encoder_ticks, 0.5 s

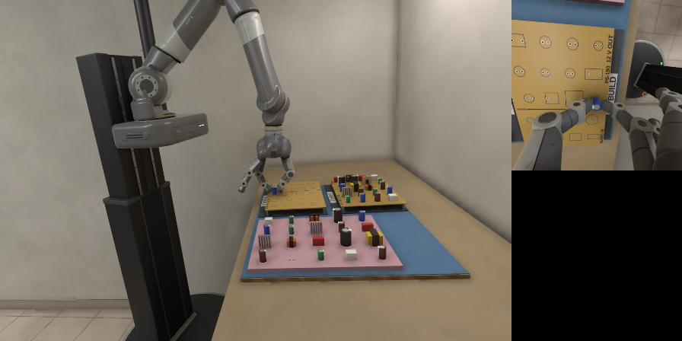R joints -29 38 -16 129 23 24 144, 425 91 66, -7 -2 -100, -95 -30 7, 12, tips 0 -19 176, 30 106 170, 0 16 178, -30 106 170. Torso joints 901. Base. Camera 780 -785 381, -42 87 -26, 91 40 -10
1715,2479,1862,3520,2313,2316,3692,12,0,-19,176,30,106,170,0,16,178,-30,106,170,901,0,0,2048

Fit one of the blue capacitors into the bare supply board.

1719,2486,1867,3518,2318,2310,3690,15,0,-21,176,30,106,171,0,19,178,-30,106,171,901,0,0,2048
